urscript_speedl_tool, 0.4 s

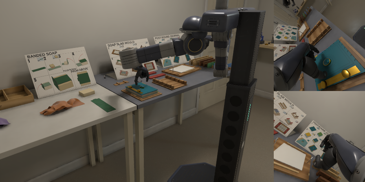R 505 361 1831, -36 84 41, -56 -54 63, 18, tips 17 24 106, 17 71 108, 6 44 74, -10 40 66, -21 39 59. L 23 506 1412, -5 99 13, -80 3 -60, 50, tips 15 -3 124, 15 -92 126, 6 -43 75, -10 -40 66, -21 -39 60. Base. Camera 583, -1 38 93, 100 2 0

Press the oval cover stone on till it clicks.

speedl(in_tool([0.000, 0.000, 0.000, 0.00, 0.00, 0.00]), a=5) # right
rq_move(206) # right
set_thumb([0.000, 0.000, 0.000]) # right
set_index([0.000, 0.000, 0.000]) # right
set_middle([0.000, 0.000, 0.000]) # right
set_ring([0.000, 0.000, 0.000]) # right
set_little([0.000, 0.000, 0.000]) # right
speedl(in_tool([0.002, 0.001, 0.019, 0.00, 0.00, 0.00]), a=5) # left
rq_move(183) # left
set_thumb([0.003, -0.031, -0.034]) # left
set_index([0.003, 0.040, -0.043]) # left
set_middle([0.000, 0.000, 0.000]) # left
set_ring([0.000, 0.000, 0.000]) # left
set_little([0.000, 0.000, 0.000]) # left
set_base([0.000, 0.000, 0.000])
